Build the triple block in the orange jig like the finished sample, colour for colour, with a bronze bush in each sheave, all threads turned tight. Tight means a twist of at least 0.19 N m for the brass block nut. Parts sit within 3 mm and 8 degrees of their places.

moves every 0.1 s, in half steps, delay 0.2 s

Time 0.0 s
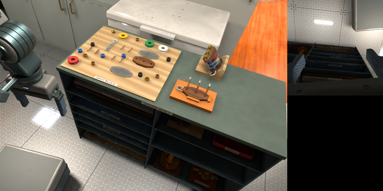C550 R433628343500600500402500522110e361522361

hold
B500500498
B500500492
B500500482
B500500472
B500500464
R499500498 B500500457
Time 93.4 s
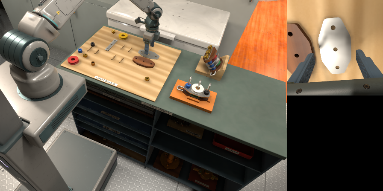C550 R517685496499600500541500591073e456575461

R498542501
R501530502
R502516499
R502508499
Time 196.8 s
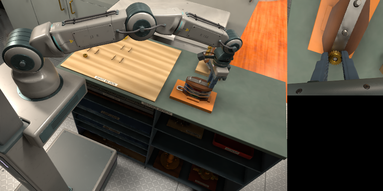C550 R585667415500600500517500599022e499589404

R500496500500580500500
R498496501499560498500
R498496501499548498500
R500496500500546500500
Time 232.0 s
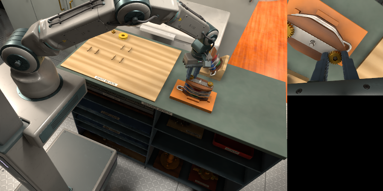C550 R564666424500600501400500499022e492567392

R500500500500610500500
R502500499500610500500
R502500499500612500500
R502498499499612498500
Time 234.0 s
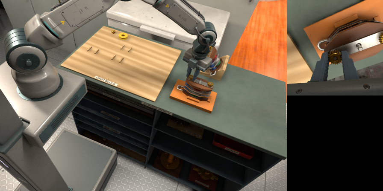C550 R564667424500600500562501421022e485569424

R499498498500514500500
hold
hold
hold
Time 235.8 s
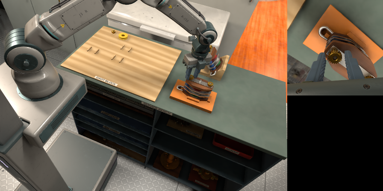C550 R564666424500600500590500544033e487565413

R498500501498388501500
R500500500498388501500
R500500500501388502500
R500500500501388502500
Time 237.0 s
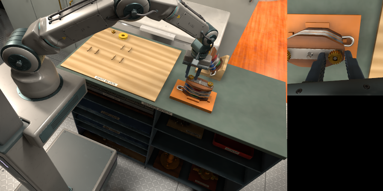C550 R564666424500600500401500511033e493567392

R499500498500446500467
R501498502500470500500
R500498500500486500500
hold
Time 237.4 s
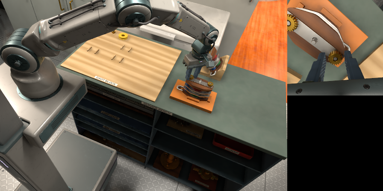C550 R564666424500600500408500461023e493568389

hold
hold
hold
hold
hold
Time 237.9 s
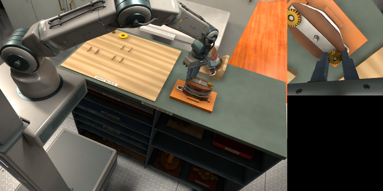C550 R564666424500600500411500455022e494569388

hold
R500498500500542500500
R500498500500586500500
R500498500499604498500
R500498500499604498500e493490522
R500496500499606498500
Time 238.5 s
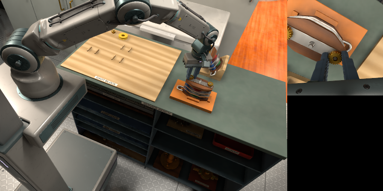C550 R564666424500600500400500503022e493567392

R500496500499606498500
R502496499499604498500
R502496499499604498500
R502496499499606498500
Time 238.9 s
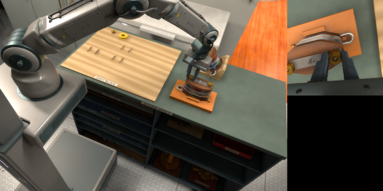C550 R564667424500600500430500572022e491566397

R502496499499606498500
R502496499499604498500
R501496497499604498500
R501496497499606498500
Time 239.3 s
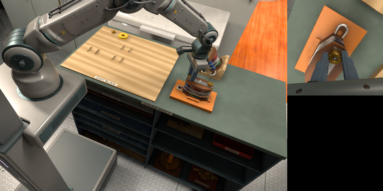C550 R564667424500600500500500600022e490565404

R501496497499602498500
R502496499499580498500
R502496499499558498500
R502496499499548498500e498500507
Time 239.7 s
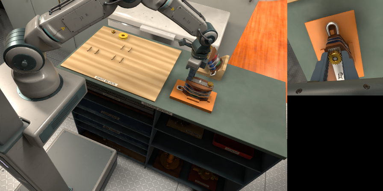C550 R563667424500600500564500576022e488565410

R501496497499546498500
R501496497499546498500
R501496497499546498500
R501496497499544498500
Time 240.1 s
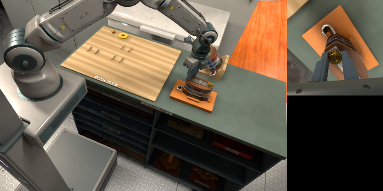C550 R564667424500600500587500550022e488565412

R501496497499542498500
R501496497500534500500
R501496497500524500500
R500500500500496500500
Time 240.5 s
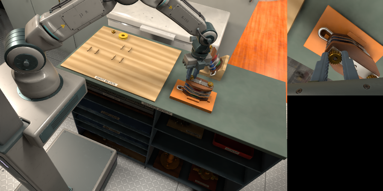C550 R564667424500600500597500523022e487566414

hold
hold
hold
hold
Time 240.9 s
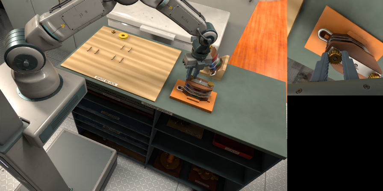C550 R563667424500600500597500523022e487566414

R500498500500510500500
R500498500500522500500
R499498498500530500500
R499498498500530500500
R499498498500530500500
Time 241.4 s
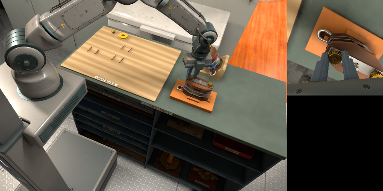C550 R564667424500600501599500510022e487566415

R499498498500532500500
R499498498500532500500
R500498500500530500500
R500498500500520500500
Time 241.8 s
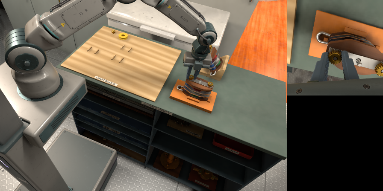C550 R564667424500600501599500489022e487566417

hold
hold
R500498500500502500511
hold
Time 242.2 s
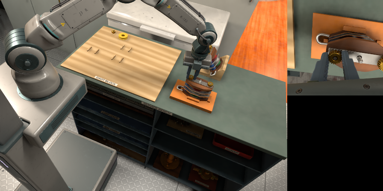C550 R563667424500600501598500481023e487566418

hold
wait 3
R500496500
R500478500
R496458506500496500500
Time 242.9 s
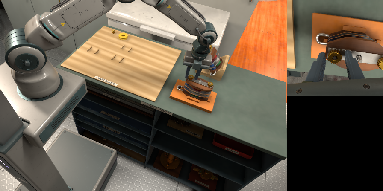C550 R564667424500600501598500481034e486566418

R475452529500470500500
R453458556500440500507
R437474577500420500500
R431490582498412501500
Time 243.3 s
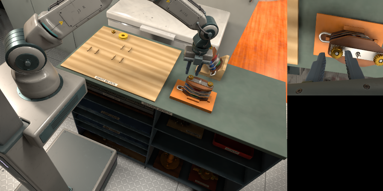C550 R560659428500600501600500495034e481559419

R429502583498410501500
R431506584500410500500
R431508584500410500500
R430512585500410500500e481486512
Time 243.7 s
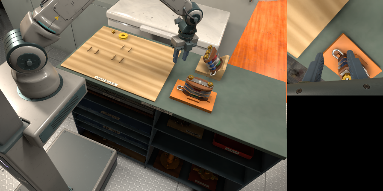C550 R545657445500600500583500556041e473552423

R430514585500410500500
R431516584501410502500
R430516585499410503500
R431518584498410501500
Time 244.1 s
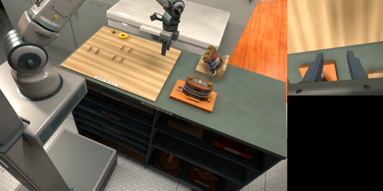C550 R531659463500600500530500595041e469550426

R431518584500410500500
R431520582501410502500
R431520582501410502500
R431518584500410500500
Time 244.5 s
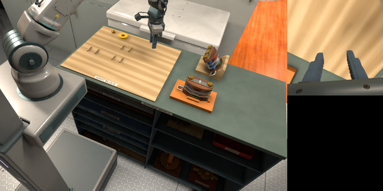C550 R518663479500600500472500596041e468551430

R430518585500410500500
R430520585500410500500e501528532
R431520584501410502500
R433518583501410502500
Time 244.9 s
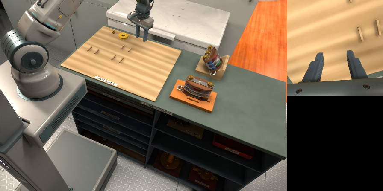C550 R500667499500600499414500551041e466556439

R431520582500410500500
R429520583502410499500
R431520582501410502500
R433522583501410502500
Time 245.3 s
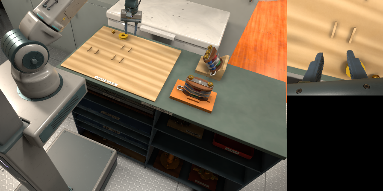C550 R486671516500600499401500486041e465565447

R431528584500410500500
R432532580502410499500
R439536570502416499500
R450538560500428500500
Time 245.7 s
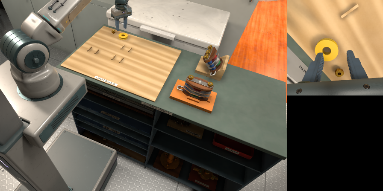C550 R471676534500600499431499428041e462577458

R465536543500454500500
R478528528500480500500
R492514512
R497504503
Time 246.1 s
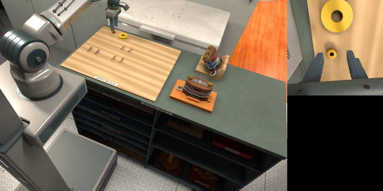C550 R461684545500600499468499405041e457589466

hold
hold
R502514499502500499500
R501528502
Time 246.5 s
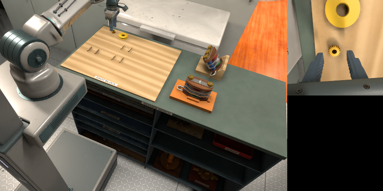C550 R461685546500600499468499405041e457589466

R501532502
R501524502
R500514500
R500504500
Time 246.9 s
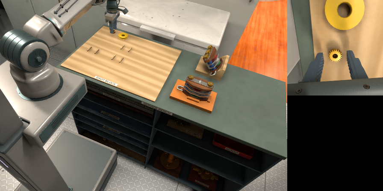C550 R461691546500600500469500405041e457593467

hold
R500500500500500500460
hold
hold
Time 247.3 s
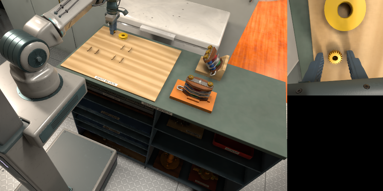C550 R461692546500600500469500405024e456593467

hold
R500496500
R501480497
R505460492
R525444471e527452468
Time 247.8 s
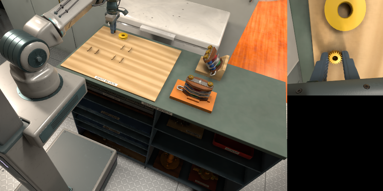C550 R461690546500600500469500405024e457592467

R547442448e545442449
R563450429e549438438
R566462421
R569472418499502503500
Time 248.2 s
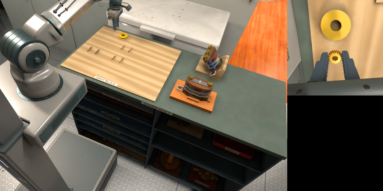C550 R469679537500600500469501405024e464580458

R571476417
R574480418
R571480417
R571480417
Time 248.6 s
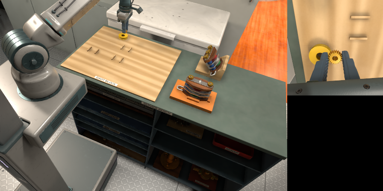C550 R485674519499600500468500405024e473571444

R573480416500502500500
R571480417
R571480417e527480432
R572478419e526484432
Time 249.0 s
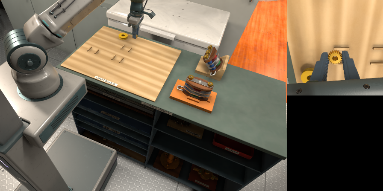C550 R498670504499600500467500406024e478566433

R572480419e521486436
R571480417500502500500e517488438
R571480417e515490439
R571480417e514492441
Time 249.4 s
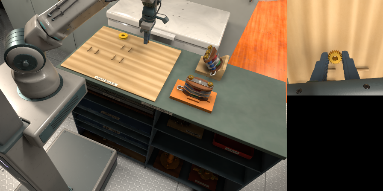C550 R516665484500600501467500406024e484561416

R572480419e515496443
R572480419e514500446
R571480417497502499500e512504448
R571480417e511506451
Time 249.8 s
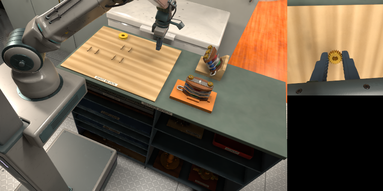C550 R531661467500600501467500406024e487560403

R571480417e510508453
R572480419
R572480419
R571482417500502500500
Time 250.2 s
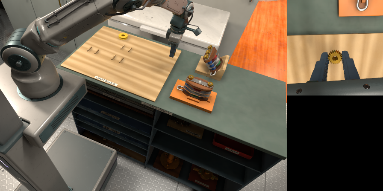C550 R547657450500600500466500406024e489562393

R571484417
R572486419
R569490422
R558498433
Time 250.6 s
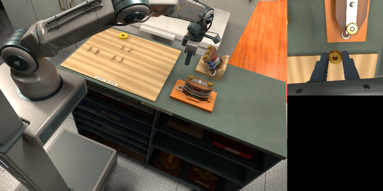C550 R562653432500600500465500406024e492567386

R548506445
R531514464
R518518480
R508512493
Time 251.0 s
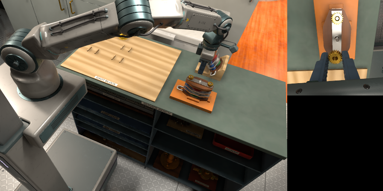C550 R573654420500600500465500406024e496574383

hold
hold
hold
hold
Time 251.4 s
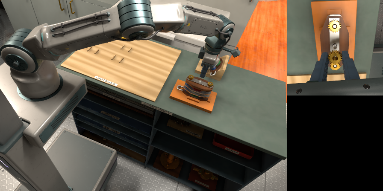C550 R574656419500600500465500406024e496575383

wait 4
R502514499
R504526499
R504530499
R500524500
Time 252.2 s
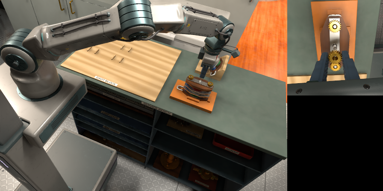C550 R574659419500600500465500406024e497577383

R498516501
R500510500
R500508500
R500508500
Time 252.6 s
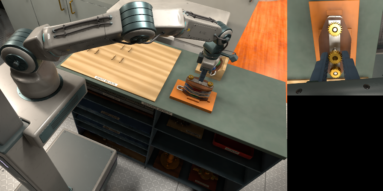C550 R574663419500600500465500406024e498579383

hold
R500502500
hold
hold
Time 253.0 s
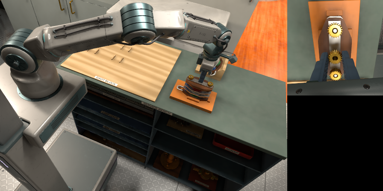C550 R574664419500600500465500406024e498579383

R498506501
R498510501500508500500
R500508500500546500500
R500502500502586499500e500496506
R500502500500608500500
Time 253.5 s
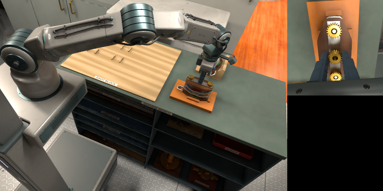C550 R574665419500600500452500412024e498579384

R500502500500612500500
R500502500500612500500
R500502500499610498500
R500502500499610498500
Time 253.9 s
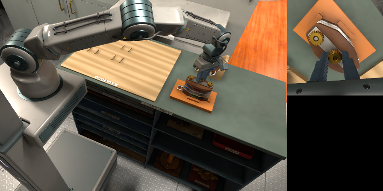C550 R574665419500600501404500473024e497577387

R500502500500612500500
R500502500500612500500
R500500500500612500500e496494519
R500500500500612500500
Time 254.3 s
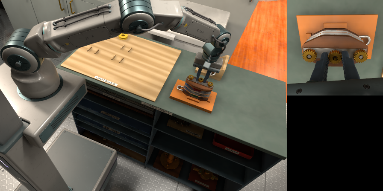C550 R574665419500600500414500552024e496575392

R500500500500612500500
R500500500499612498500
R500500500499612498500
R500500500500610500500
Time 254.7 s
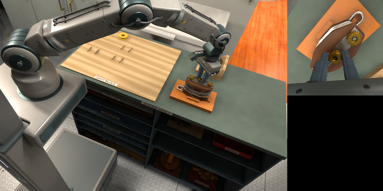C550 R574665419500600500470500595024e496574396

R500500500500610500500
R500500500500612500500e497500520
R500500500500612500500
R500500500499612498500
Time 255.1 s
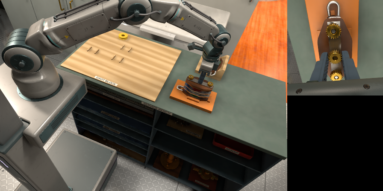C550 R574665419500600500557500582024e494574402

R500500500499612498500
R502500499499610498500
R502500499500610500500
R502500499499612498500
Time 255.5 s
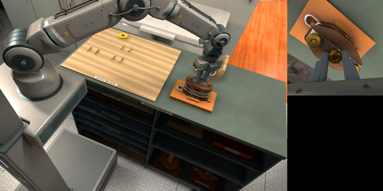C550 R574666419500600500599500514024e493574408

R502500499499612498500e496502519
R502498499499612498500
R502498499499606498500
R502498499499582498500
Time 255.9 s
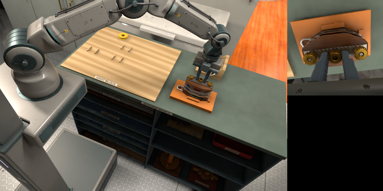C550 R574666419499600500578501437024e493575412

R502498499499554498510
R502498499499530498509
R500500500499514498500
hold
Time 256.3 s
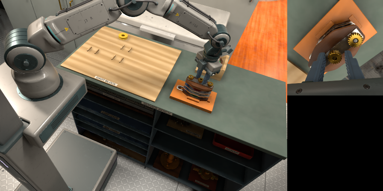C550 R574665419499600500544500410034e492576414

hold
R500500500500500500500
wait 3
R500500500500454500500
R500500500501410502500
